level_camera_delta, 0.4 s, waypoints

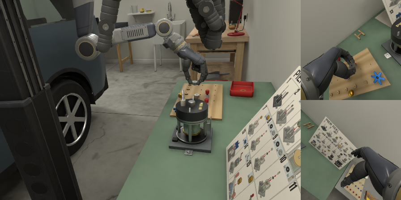R 2 40 251, 0 100 0, 100 0 -8, 96, tips 15 -12 123, 21 106 124, 4 106 125, -13 107 122, -28 104 102. L 150 310 825, 0 100 0, -97 0 23, 16, tips 15 -31 124, 24 -61 125, 6 -63 125, -10 -42 56, -22 -41 51. Base. Camera 1288, -3 42 91, 100 8 0

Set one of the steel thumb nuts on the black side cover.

R500500500 L476442386500446500486t500487496i499505498m500508497r500500500l500500500 B500500500
